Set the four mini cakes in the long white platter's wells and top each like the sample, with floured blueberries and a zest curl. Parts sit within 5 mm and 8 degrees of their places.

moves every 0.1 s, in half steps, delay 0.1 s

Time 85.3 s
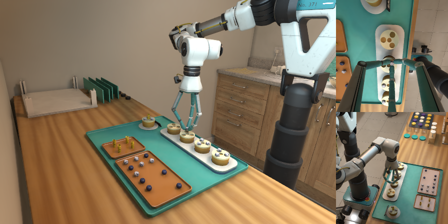C520 R523587445500600500599500513010t500488699i510506700m490506699e518507535

R503508500t500501500i498499500m501500500
R503504500t500499500i501500500m499500500
R503502500500502500500i501501500m499501500
Rt500498500i502501500m498501500
Rt500497500i502501500m498501500
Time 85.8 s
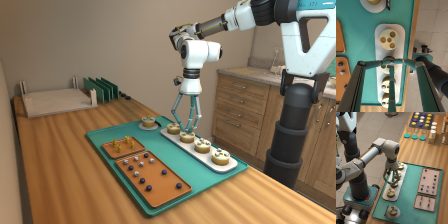C520 R523589445500600500599500512013t500487699i512507700m489506700e518508535

Rt500498500i503502500m498501500
Rt500499500m498501500
Rt500499500
hold
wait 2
R499486496
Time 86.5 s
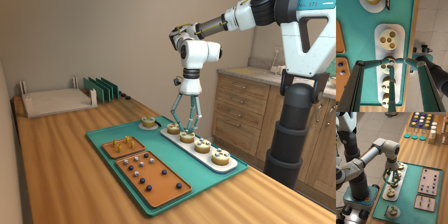C520 R523589445500600500599500512020t500483699i515509700m486508700e518508535

R494474487
R478468461500506500500
R460472432500512500500
R439480403500518500500
R428490383500520500500
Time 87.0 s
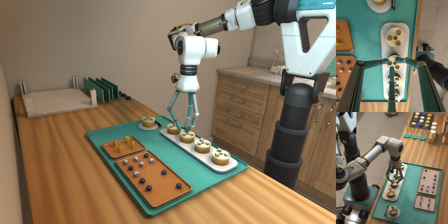C520 R518585439500600500600500508020t500483699i515509700m486508700e516508531

R422500373500522500500
R420506369498522501500
R418512368498522501500e486512375
R418516368498522501500
R418520371498522501500
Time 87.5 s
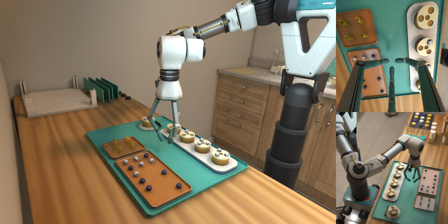C520 R502586414501600500600499494020t500483699i515509700m486508700e511512508

R419522372500522503500
R424524381500522503500
R433524392500520503500
R447522416500518503500
R465518441500514503500
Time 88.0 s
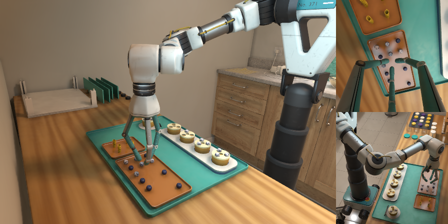C520 R487591393501600501598499481020t500483699i515509700m486508700e511513481

R482512468
hold
R499500496497502503500
hold
hold
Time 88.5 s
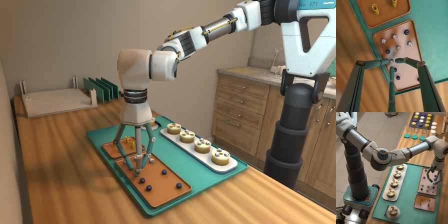C520 R482594385500600500597500474020t500483699i515509700m486508700e513513472

R503498500500500500500
hold
hold
R502508499
R502518499
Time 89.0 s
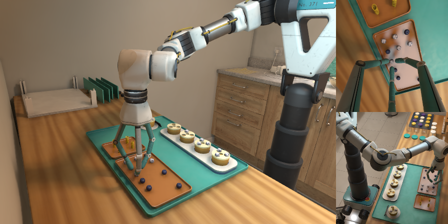C520 R482594385500600500597500474020t500483699i515509700m486508700e513514472

R503522500
R503518500t500502500i496498499m503499500
R503512500t500504500i495497499m505498500
Rt500504500i495497500m505497500
Rt500504500i496497500m504497500
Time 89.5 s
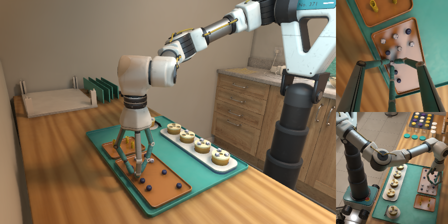C520 R481597385500600500597500474013t500486699i511507699m489507700e514515471

R503500500t500501499i499499499m502499499
Rt500504499i495497498m505497498
hold
Rt500503499
Rm505497498
R504498502
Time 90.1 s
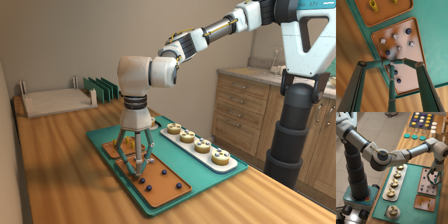C520 R482598385500600500597500474011t500488699i510506699m490506699e514515471

R508490506
R515482516
R532474536
R551470559
R571470584
